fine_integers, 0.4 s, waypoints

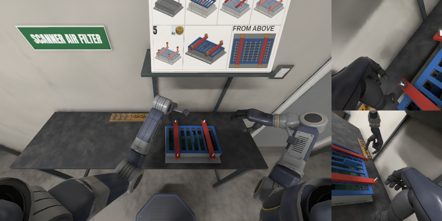R 453 -379 181, 21 31 -93, 53 76 38, 65, tips 15 7 124, 21 86 126, 4 87 125, -12 87 122, -28 89 109. L 550 -42 129, 0 0 -100, -93 36 0, 19, tips 15 -23 124, 15 -71 126, 7 -43 74, -10 -40 66, -21 -39 60. Base. Head 0 49. Camera 112 -3 685, 66 0 -75, 0 -100 0
45299,-37857,18119,8967,28426,5581,6455,1457,689,12439,2070,8622,12561,416,8665,12518,-1248,8681,12185,-2788,8905,10930,54986,-4187,12894,17741,-25914,11,1933,1514,-2281,12441,1521,-7086,12569,671,-4343,7371,-984,-3995,6639,-2102,-3872,5988,0,0,0,10,8496

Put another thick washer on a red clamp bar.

45303,-37811,18135,8968,28426,5576,6439,1453,644,12425,2075,8591,12561,430,8658,12514,-1250,8662,12185,-2793,8948,10902,57780,7026,12112,23060,-21348,-61,1922,1490,-2248,12439,1438,-7139,12566,668,-4351,7390,-991,-3998,6565,-2077,-3861,5999,-4,-5,2,4,8494
